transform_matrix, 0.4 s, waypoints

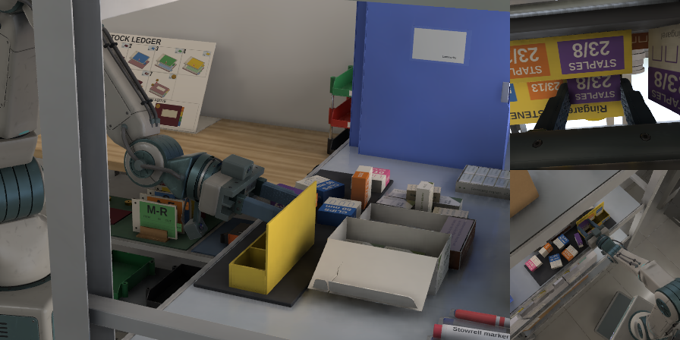R 580 -232 64, 95 -26 -19, 27 96 0, 51. Base. Camera 662 -1321 498, -12 94 -33, 99 13 2
matrix: -0.181 0.265 0.947 0.580 0.051 0.964 -0.260 -0.232 -0.982 0.001 -0.188 0.064; gripper: 0.051
base: 0.000 0.000 0.000

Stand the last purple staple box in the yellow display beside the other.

matrix: -0.179 0.266 0.947 0.580 0.050 0.964 -0.261 -0.232 -0.983 0.000 -0.186 0.063; gripper: 0.066
